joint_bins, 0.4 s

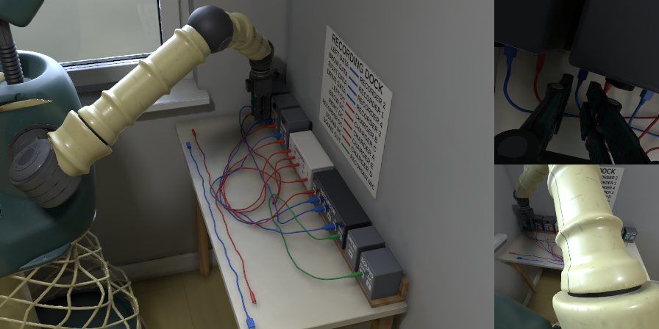R joints 121 -10 40 75 -35 -56 58, 799 200 846, 0 0 -100, -11 -99 0, 21. Torso joints 535. Base. Camera 76 -1418 1904, 31 75 -59, 92 -38 0

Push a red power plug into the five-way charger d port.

136 132 139 147 118 131 92 49 128 128 128 128
